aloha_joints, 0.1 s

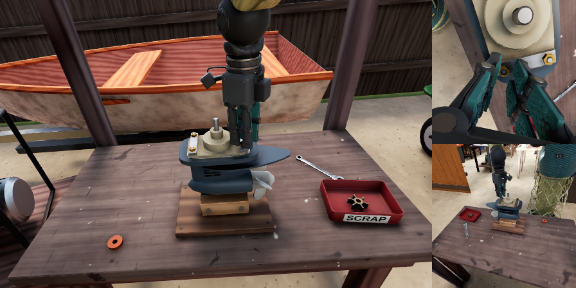R joints 137 32 19 113 -58 -43 -29, 681 -283 266, 0 0 -100, 94 -33 0, 18. Torso joints 703. Base. Camera 236 -330 553, 80 20 -56, 20 -98 -7
[2.388, 0.556, 0.323, 1.971, -1.013, -0.757, -0.511, 0.16, 0.703, 0.000, 0.000, 0.000]

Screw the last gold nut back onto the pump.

[2.353, 0.631, 0.402, 1.972, -1.104, -0.831, -0.933, 0.16, 0.703, 0.000, 0.000, 0.000]
